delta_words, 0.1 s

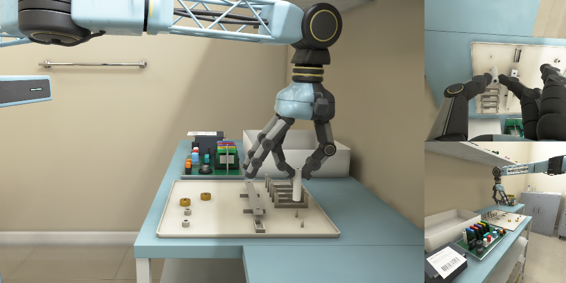R 177 198 698, -5 100 0, -100 -5 0, 10, tips 0 -18 175, 30 100 174, 0 15 177, -30 100 174. Camera 321, 0 20 98, 100 0 0

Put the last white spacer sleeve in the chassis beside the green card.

R left 14 up 12 away 40 tipaway 0 close 10t500515494i500499501m500478490r500499501
